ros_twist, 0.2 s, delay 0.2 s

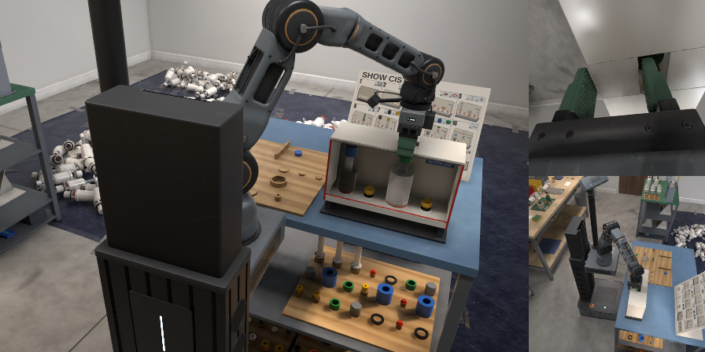R 347 -349 235, 0 0 -100, 100 -3 0, 54. Base. Camera -730 -365 701, 83 29 -48, 35 -94 3

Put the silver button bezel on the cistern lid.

twist: {linear: {x: 0.092, y: 0.189, z: 0.025}, angular: {x: 0.00, y: 0.00, z: 0.32}}
gripper: {position: 0.061}
cmd_vel: {linear: {x: 0.000, y: 0.000}, angular: {z: 0.00}}
